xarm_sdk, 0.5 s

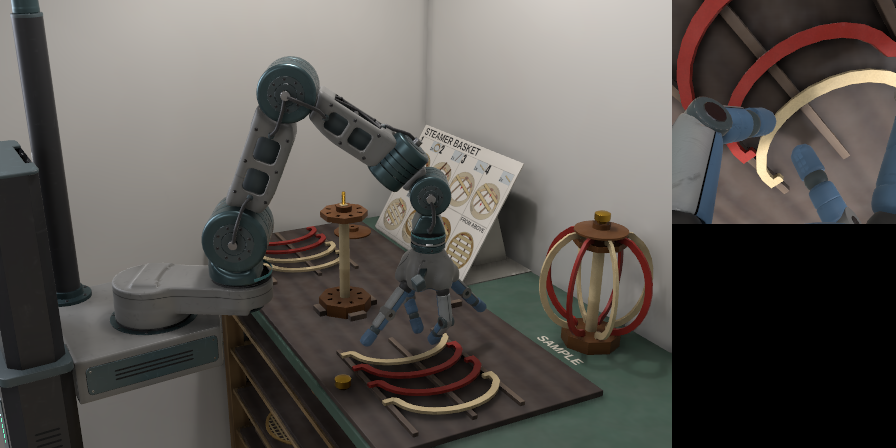R 473 -267 74, 0 0 -100, -1 100 0, 26, tips 0 -23 157, 124 0 138, 0 22 157, -124 0 138. Base. Camera -287 -1317 753, 45 82 -35, 87 -49 -2
arm.set_servo_cartesian([472.8, -267.5, 74.4, 179.9, -0.1, -179.2])
arm.set_gripper_position(138)
arm.move_thumb(0.0, -22.5, 157.4)
arm.move_index(124.0, 0.0, 138.1)
arm.move_middle(0.0, 22.4, 157.3)
arm.move_ring(-124.0, 0.0, 138.1)
base.move(0.0, 0.0, 0.0)

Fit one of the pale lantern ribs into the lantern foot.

arm.set_servo_cartesian([469.7, -269.5, 35.8, 179.9, -0.1, -179.3])
arm.set_gripper_position(139)
arm.move_thumb(0.0, -22.6, 157.9)
arm.move_index(124.4, 0.0, 137.9)
arm.move_middle(0.0, 22.8, 157.5)
arm.move_ring(-124.4, 0.0, 137.9)
